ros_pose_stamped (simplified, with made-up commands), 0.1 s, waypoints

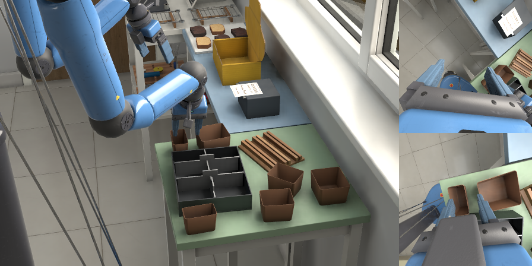R 434 72 862, 2 33 -94, 96 -26 -7, 54. L 439 291 1006, 34 7 -94, 42 -90 8, 94. Base. Camera -137 -1320 1816, 34 77 -54, 91 -42 -3
right_pose: {position: {x: 0.4338, y: 0.0715, z: 0.8624}, orientation: {x: -0.787, y: -0.593, z: -0.111, w: 0.128}}
right_gripper: {position: 0.0538}
left_pose: {position: {x: 0.4386, y: 0.2914, z: 1.0058}, orientation: {x: 0.959, y: 0.222, z: 0.176, w: 0.003}}
left_gripper: {position: 0.0940}
base: {forward: 0.0000, left: 0.0000, turn_left: 0.000}

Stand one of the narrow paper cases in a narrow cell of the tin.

right_pose: {position: {x: 0.4339, y: 0.0714, z: 0.8617}, orientation: {x: -0.787, y: -0.593, z: -0.111, w: 0.128}}
right_gripper: {position: 0.0158}
left_pose: {position: {x: 0.4381, y: 0.2911, z: 1.0062}, orientation: {x: 0.960, y: 0.218, z: 0.178, w: 0.002}}
base: {forward: -0.0003, left: 0.0004, turn_left: 0.000}
